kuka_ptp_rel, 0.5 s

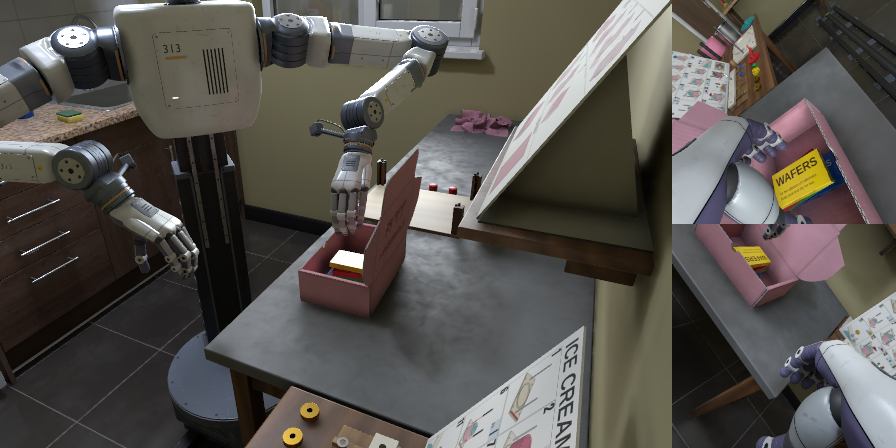R joints 54 61 -74 126 62 -50 2, 429 -144 131, 6 -4 -100, 48 88 0, 68, tips 15 5 125, 21 88 125, 4 88 125, -13 89 122, -28 90 109. L joints 62 79 -89 135 47 -42 27, 396 228 131, 5 5 -100, -74 67 0, 76, tips 15 -2 125, 21 -93 126, 4 -93 125, -12 -93 122, -27 -92 108. Torso joints 752. Base. Camera 1228 -131 602, -82 33 -47, 38 92 -2

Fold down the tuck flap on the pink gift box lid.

R: PTP_REL {A1 -0.04, A2 0.12, A3 0.03, A4 0.38, A5 -0.28, A6 -0.08, A7 0.31}
R: GRIP(68.3)
L: PTP_REL {A1 -0.07, A2 0.29, A3 0.00, A4 0.31, A5 -0.23, A6 0.07, A7 0.14}
SET_base({forward 26.4, left -31.4, turn_left 11.10})
